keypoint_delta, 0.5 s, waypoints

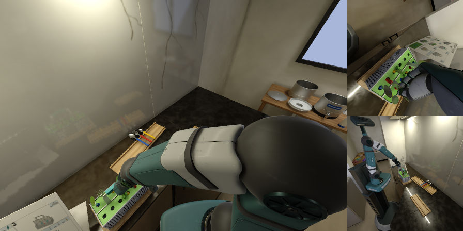R -185 604 229, 3 79 61, -76 41 -50, 0, tips 17 40 125, 23 56 126, 6 51 124. Base. Camera 820, 0 69 72, 100 0 0

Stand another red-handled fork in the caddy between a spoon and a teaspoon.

R499528499502499500503500499t498510497i499492497m500499500 B500500500
